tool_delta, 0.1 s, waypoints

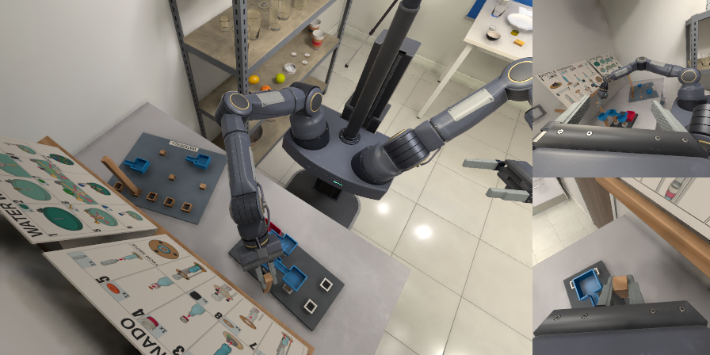R 36 789 149, 26 75 -61, -92 1 -39, 20. L 530 547 342, -99 7 13, 15 39 91, 110. Base. Camera 1021, 3 86 51, 100 -4 0

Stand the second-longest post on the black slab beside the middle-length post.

R574410575527500469480 L500500499500500500500 B500500500
